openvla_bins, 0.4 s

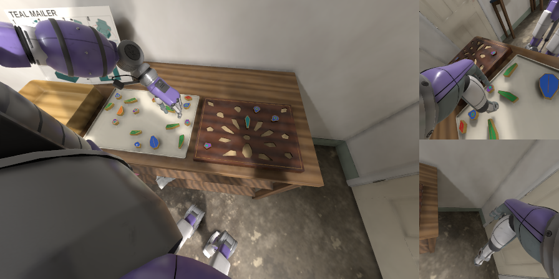R 478 111 140, 0 47 88, 73 -60 32, 96, tips 15 -12 123, 21 106 124, 4 106 125, -13 107 122. L -149 -105 560, 1 47 88, -92 -35 19, 28, tips 15 -17 124, 15 -77 125, 6 -43 74, -10 -40 66. Base. Head 37 62. Camera 518, 0 -47 -88

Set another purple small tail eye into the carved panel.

128 128 128 128 128 128 255 128 128 128 128 128 128 128 128 128 128 128 128 44 128 128 129 127 127 76 128 128 128 128 128 128 128 128 128 128 128 128 128 128 128 128 128
